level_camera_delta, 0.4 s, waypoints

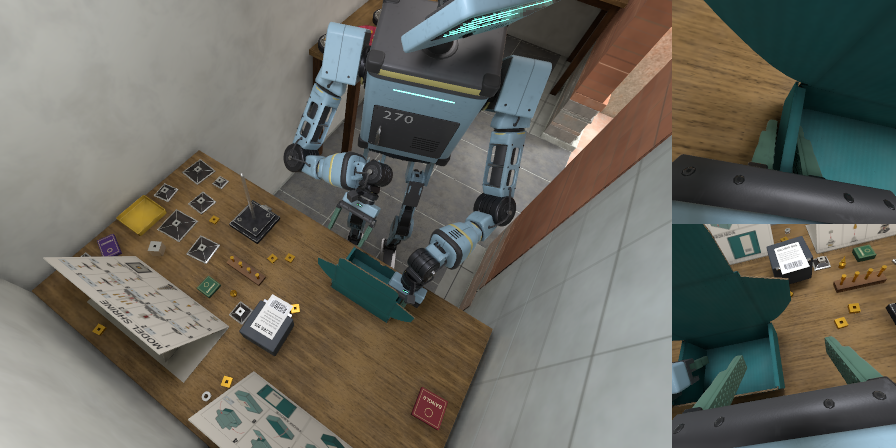R 85 940 511, -39 71 -58, -84 -2 54, 99. L 247 1092 320, -29 87 -41, -83 -2 55, 19. Base. Camera 1116, 5 86 50, 100 -6 0

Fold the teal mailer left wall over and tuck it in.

R500501500500500500500 L501503501500501500520 B500500500
